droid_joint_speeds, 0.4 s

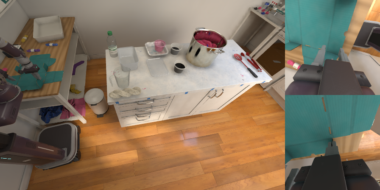R joints -5 28 58 71 0 34 8, 391 -161 67, -19 -2 -98, -5 -100 3, 2. L joints -32 22 46 101 -14 0 -47, 356 6 99, 16 -10 -98, -99 4 -16, 44. Torso joints 780. Base. Camera -510 -816 907, 51 -18 -84, -27 -96 4

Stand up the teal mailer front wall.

[0.02, 0.85, -0.63, -0.53, 0.01, 0.79, -0.09, 1.00, -0.01, -0.02, 0.04, -0.04, 0.00, 0.01, 0.01, 0.40, 0.001, 0.000, 0.000, 0.000]
